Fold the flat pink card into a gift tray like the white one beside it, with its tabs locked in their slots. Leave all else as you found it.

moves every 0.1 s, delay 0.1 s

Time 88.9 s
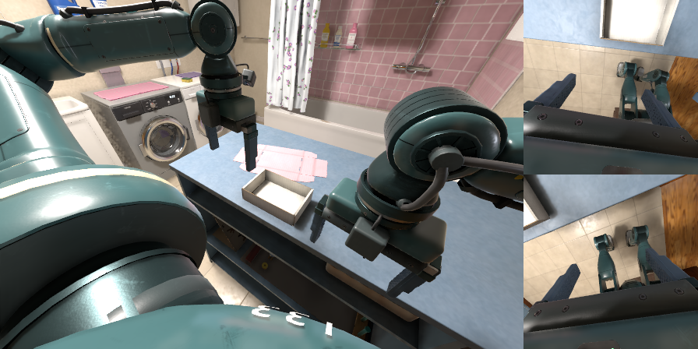C539 R535572284500600500574500433110e601528248 L485557333500600500574500433110e411511321 E542539

hold
E490501
E465502
E432504
E402506
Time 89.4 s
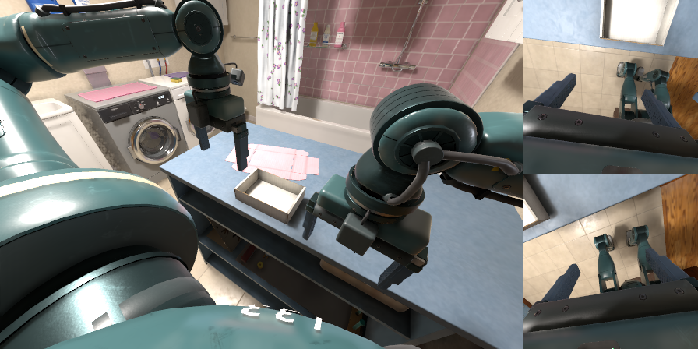C540 R531572287500600500579500439110e599528256 L476557331500600500579500439110e404511314 E538540

E384508
E383508
E400507
E433504
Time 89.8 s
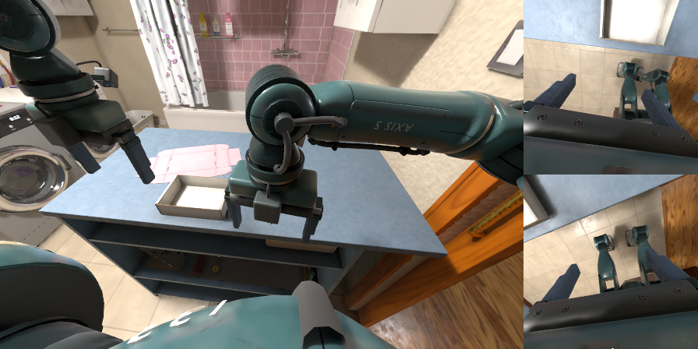C541 R501571294500600501598500482110e575528299 L432556308500600500598500482110e376510259 E510541

hold
hold
hold
hold
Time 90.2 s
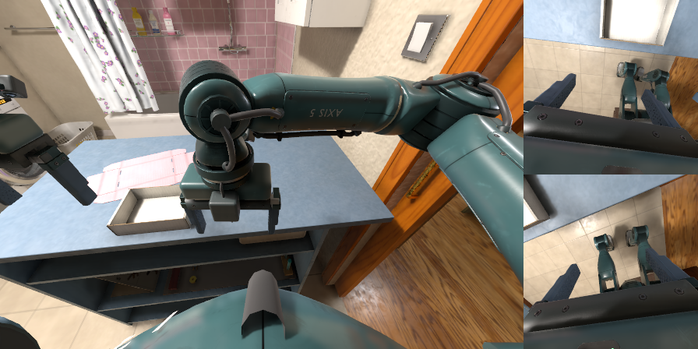C542 R490571293500600500600500499110e562527311 L419556296500600500600500499110e372510238 E500542

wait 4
B500502500
B499505500
B499507500
B499508500
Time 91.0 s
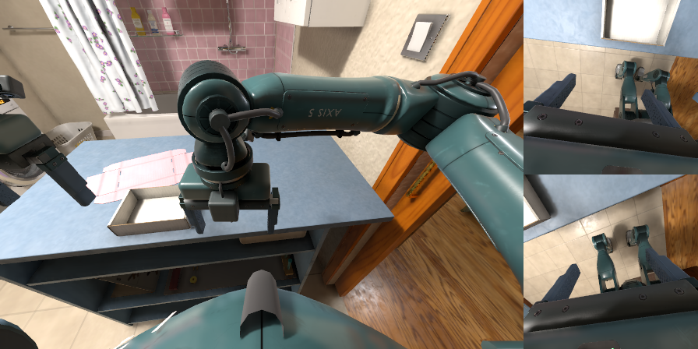C542 R490571293500600500600500500110e562527311 L419556295500600500600500500110e373510237 E500542

B498510500
B498512501
B498514501
B498516500
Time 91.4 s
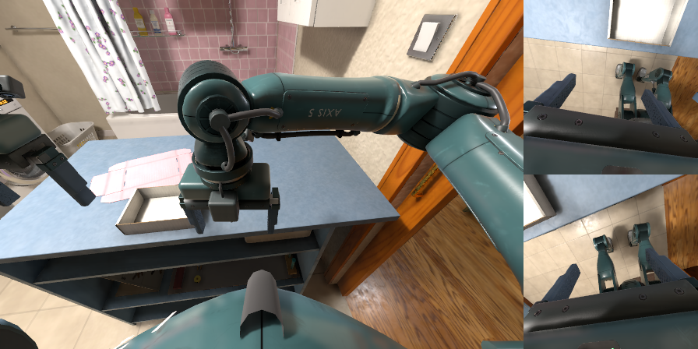C542 R490571293500600501600500500110e563528311 L419556295500600500600500499110e373510238 E500542

B497518500
B497520501
B497522501
B496523500
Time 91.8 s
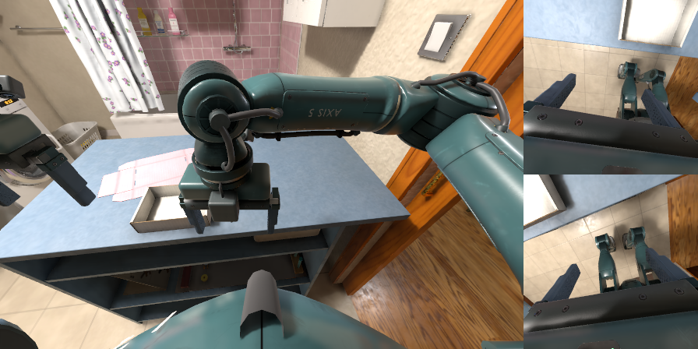C542 R490571293500600501600500500110e563528311 L419556295500600500600500499110e373510238 E500542

B496524500
B496526501
B496528501
B495530501
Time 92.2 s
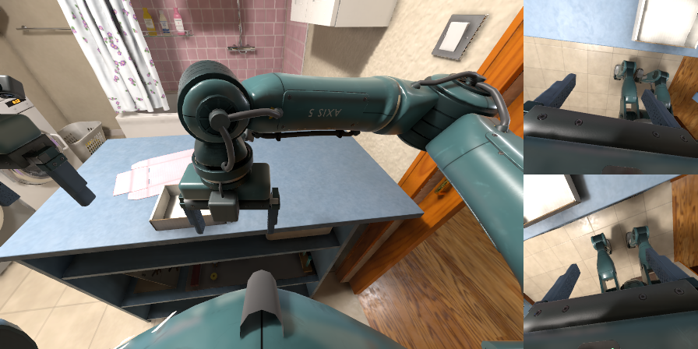C542 R490571293500600500600500500110e563527311 L419556295500600500600500500110e374510238 E500542

B495531501
B495531500
B495532500
B495534501
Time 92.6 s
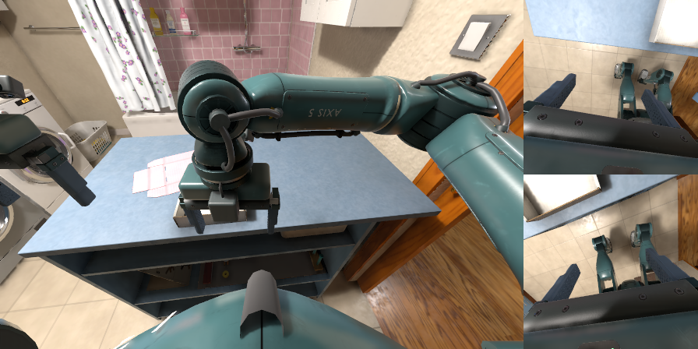C542 R490571293500600500600500500110e564527311 L419556295500600500600500499110e374510238 E500542

B495536501
B494536501
B494537501
B494537501
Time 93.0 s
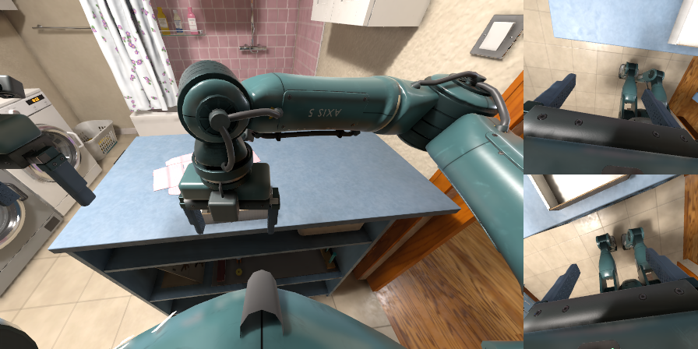C542 R490571293500600500600500500110e564527311 L419556295500600500600500499110e374510238 E500542

B494538501
B494539501
B494540501
B494540501
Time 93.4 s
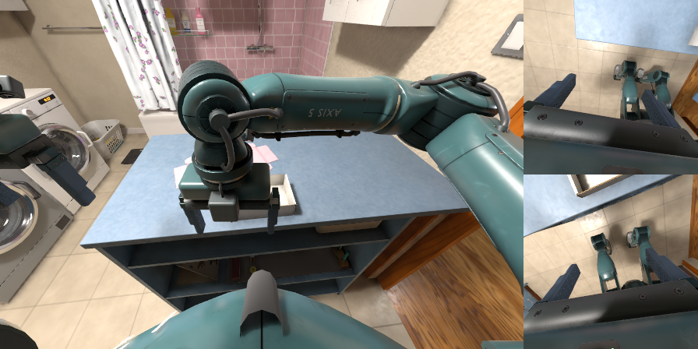C542 R490571293500600501600500500110e564527311 L419556295500600500600500499110e374510238 E500542

B494540501
B494540501
B494540501
B494540501
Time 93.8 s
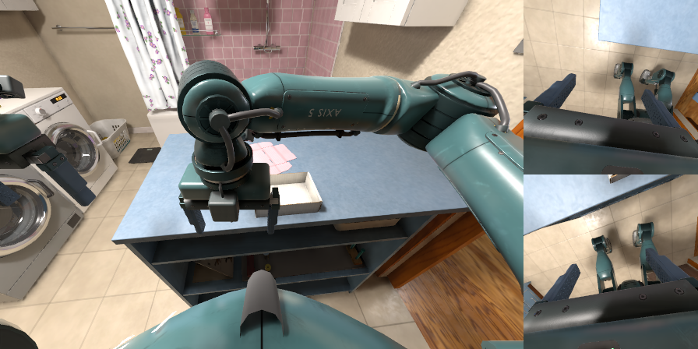C542 R490571293500600500600500500110e564527311 L419556295500600500600500499110e374510238 E500542

B494540501
B494539501
B494539501
B494539501
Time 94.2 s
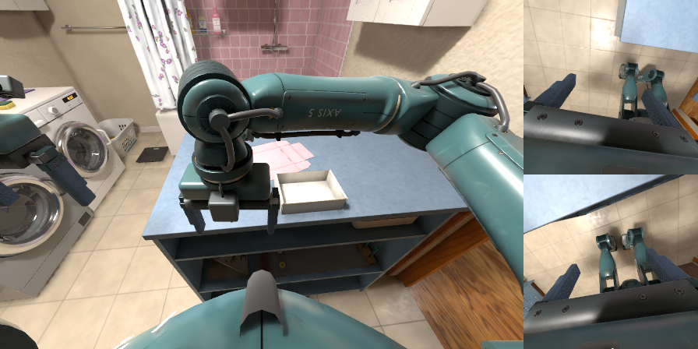C542 R490571293500600500600500500110e564527311 L419556295500600500600500499110e374510238 E500542

B494538501
B494538501
B494537500
B494536500
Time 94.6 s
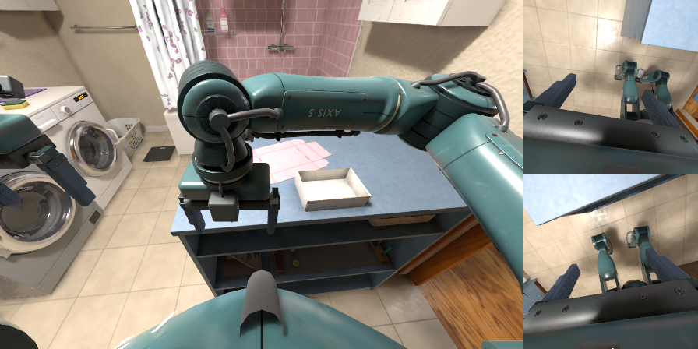C542 R490571293500600501600500500110e564527311 L419556295500600500600500499110e374510238 E500542

B495535501
B495534501
B495533501
B495532501
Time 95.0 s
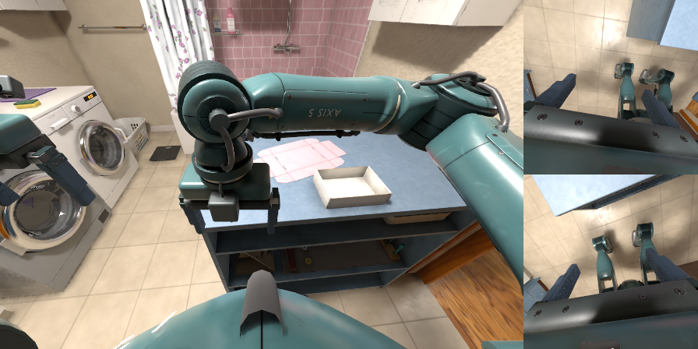C542 R490571293500600500600500500110e564527311 L419556295500600500600500499110e374510238 E500542

B495530501
B495529501
B496528501
B496526500
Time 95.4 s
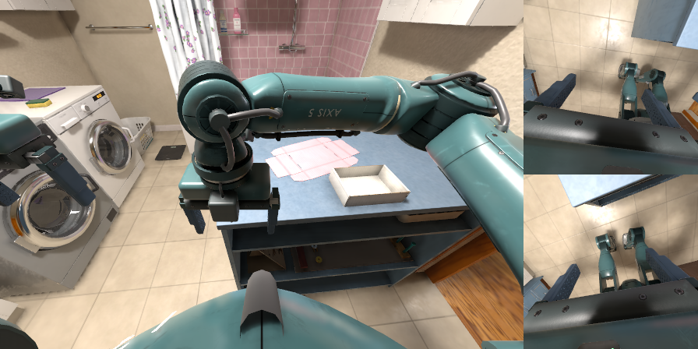C542 R490571293500600501600500500110e563527311 L419556295500600500600500499110e374510238 E500542

B496524500
B497523501
B497522501
B497520500
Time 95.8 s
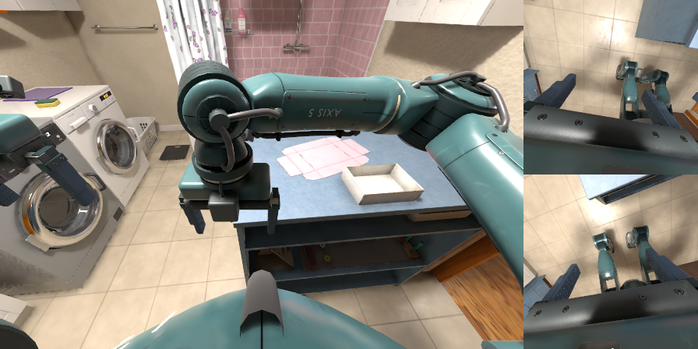C542 R490571293500600501600500500110e563527311 L419556295500600500600500499110e373510238 E500542

B497517500
B497515500
B498514501
B498513501
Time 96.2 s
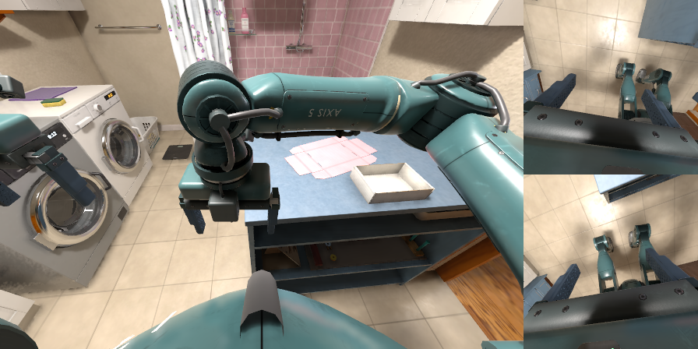C542 R490571293500600500600500500110e563527311 L419556295500600500600500499110e373510237 E500542

B499510500
B499508500
B499506500
B499504500
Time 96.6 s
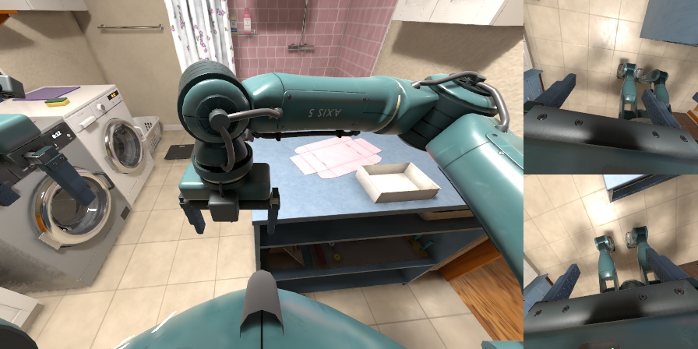C542 R490571293500600500600500500110e562527311 L419556295500600500600500499110e372510237 E500542

B500502500
hold
B500502498
B500504496
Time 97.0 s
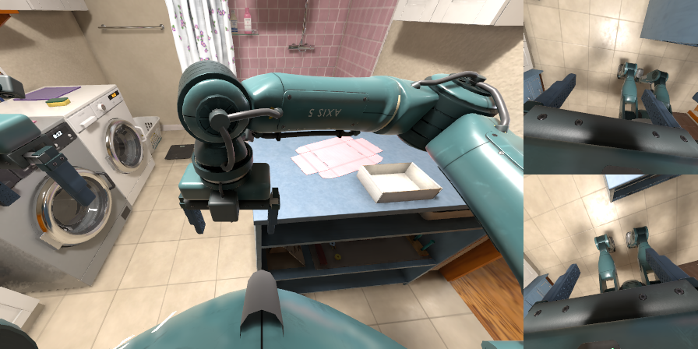C542 R490571293500600500600500500110e562527311 L419556295500600500600500499110e372510237 E500542

B500506494
B501507493
B501509491
B501510489
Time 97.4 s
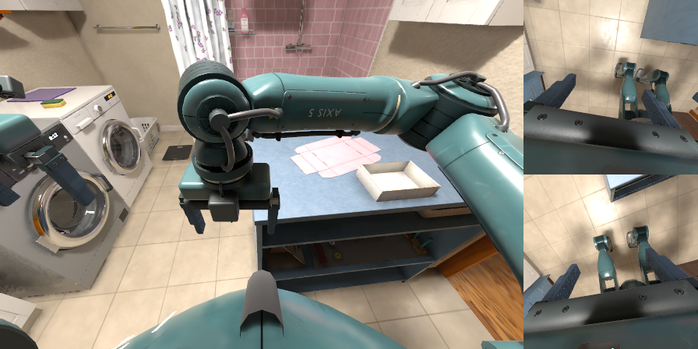C542 R490571293500600501600500500110e562527311 L419556295500600500600500499110e373510237 E500542

B501512487
B502514485
B502516483
B502518481
